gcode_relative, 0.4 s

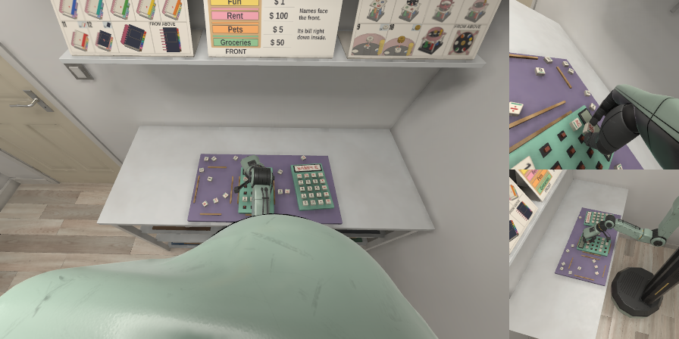R 546 188 932, 15 -5 -99, 78 62 9, 7, tips 19 37 149, 22 72 150, 8 54 76, -14 51 68. Base. Camera 96 21 1754, 50 16 -85, 31 -95 0

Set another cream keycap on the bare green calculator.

G91 G1 X3.7 Y-7.8 Z-7.5 A-0.2 B0.1 C-16.6 S0.0
